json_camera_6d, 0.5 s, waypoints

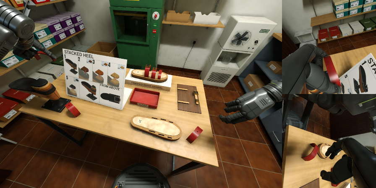R 354 85 431, -27 36 89, -78 47 -42, 39, tips 15 20 125, 24 73 125, 6 74 125, -10 40 66, -21 39 60. L -472 -185 505, 3 28 96, 99 9 -6, 57, tips 15 3 125, 15 -95 127, 7 -45 63, -10 -43 56, -22 -42 51. Base. Head 0 46. Camera 554, 0 -66 -75
{"right": {"position": [0.354, 0.085, 0.431], "rotation": [0.570, 0.807, -0.153, -0.776, 0.468, -0.422], "gripper": 0.039, "thumb": [0.015, 0.020, 0.125], "index": [0.024, 0.073, 0.125], "middle": [0.006, 0.074, 0.125], "ring": [-0.010, 0.040, 0.066], "little": [-0.021, 0.039, 0.060]}, "left": {"position": [-0.472, -0.185, 0.505], "rotation": [0.105, -0.955, 0.277, 0.994, 0.091, -0.063], "gripper": 0.057, "thumb": [0.015, 0.003, 0.125], "index": [0.015, -0.095, 0.127], "middle": [0.007, -0.045, 0.063], "ring": [-0.010, -0.043, 0.056], "little": [-0.022, -0.042, 0.051]}, "base": [0.000, 0.000, 0.000], "head": [0.001, 0.799]}

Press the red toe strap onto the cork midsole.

{"right": {"position": [0.354, 0.085, 0.431], "rotation": [0.570, 0.808, -0.152, -0.776, 0.468, -0.422], "gripper": 0.038, "thumb": [0.015, 0.020, 0.125], "index": [0.024, 0.074, 0.126], "middle": [0.006, 0.074, 0.125], "ring": [-0.010, 0.040, 0.065], "little": [-0.021, 0.039, 0.060]}, "left": {"position": [-0.287, -0.121, 0.463], "rotation": [0.537, -0.826, 0.174, 0.809, 0.445, -0.383], "gripper": 0.042, "thumb": [0.016, -0.022, 0.126], "index": [0.016, -0.071, 0.128], "middle": [0.007, -0.045, 0.063], "ring": [-0.011, -0.043, 0.055], "little": [-0.022, -0.042, 0.051]}, "base": [0.000, 0.000, 0.000], "head": [0.000, 0.799]}
